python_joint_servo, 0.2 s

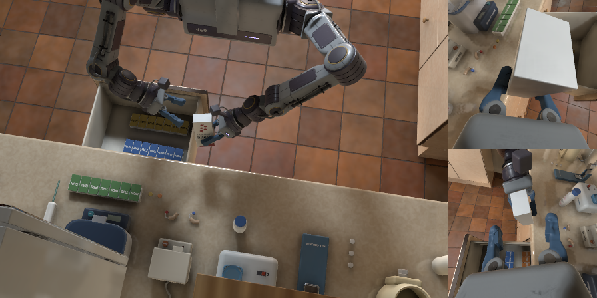R joints 151 5 -15 113 -69 -24 92, 377 -91 435, 10 83 -55, 90 16 40, 72. L joints 124 27 44 120 -1 10 84, 403 -13 346, 38 -75 -55, -90 -16 -40, 35. Torso joints 666. Base. Camera 857 136 1602, -32 -7 -95, -17 98 -1
right.servo_j([2.635, 0.088, -0.253, 1.973, -1.208, -0.419, 1.603])
right.gripper.move(0.072)
left.servo_j([2.168, 0.479, 0.762, 2.092, -0.021, 0.173, 1.467])
left.gripper.move(0.035)
torso.move(0.666)
base.move(0.000, 0.000, 0.000)

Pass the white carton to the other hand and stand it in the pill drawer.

right.servo_j([2.614, 0.065, -0.225, 1.975, -1.193, -0.380, 1.600])
left.servo_j([2.169, 0.479, 0.762, 2.092, -0.021, 0.172, 1.468])
left.gripper.move(0.000)
